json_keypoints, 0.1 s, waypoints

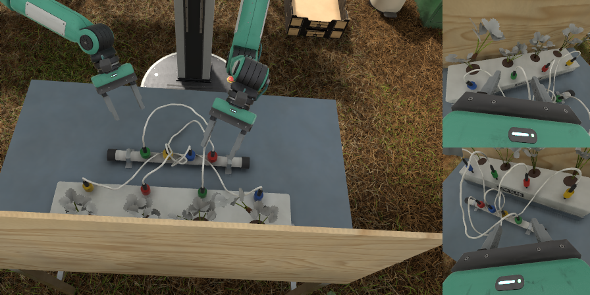R 660 -143 200, 60 39 -70, 54 -84 -1, 67. L 791 115 247, 75 -34 -57, -42 -91 0, 69. Base. Camera 1253 77 1122, -47 5 -88, -3 100 7
{"right": {"points": [588.8, -189.7, 283.9, 636.8, -106.3, 200.1, 683.9, -179.0, 199.5]}, "left": {"points": [701.7, 155.7, 315.0, 772.9, 74.5, 246.4, 809.8, 155.1, 246.6]}, "base": [0.0, 0.0, 0.000]}

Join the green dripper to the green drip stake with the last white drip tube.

{"right": {"points": [567.3, -203.9, 336.2, 614.2, -119.3, 252.0, 663.3, -195.2, 251.7]}, "left": {"points": [675.5, 166.9, 361.2, 746.2, 85.0, 292.4, 783.8, 167.0, 292.6]}, "base": [-0.2, -0.4, 0.000]}
